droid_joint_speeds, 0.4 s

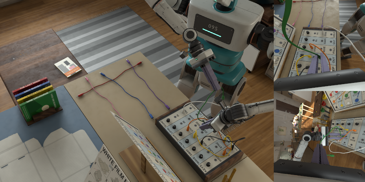R joints 128 15 -114 118 -116 17 -27, 388 170 331, 26 78 -58, -18 -55 -82, 2. L joints 72 59 -84 102 104 -65 -58, 442 178 106, -3 -50 -86, -100 7 0, 11. Torso joints 381. Base. Camera 1320 452 1325, -53 -41 -75, -62 79 0

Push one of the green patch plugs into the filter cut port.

[-0.05, 0.01, 0.01, 0.00, -0.05, 0.02, 0.01, 1.00, -0.01, -0.01, 0.00, -0.01, -0.01, 0.01, 0.00, 1.00, 0.000, 0.000, 0.000, 0.000]
